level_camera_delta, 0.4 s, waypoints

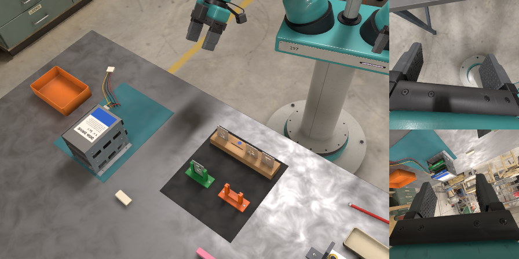R -45 727 826, -42 75 -51, 59 -20 -78, 66. L 455 739 731, -39 82 -42, -57 15 81, 94. Camera 1838, -7 81 58, 100 8 0

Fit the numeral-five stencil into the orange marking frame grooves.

R496523441505533459464 L500500500
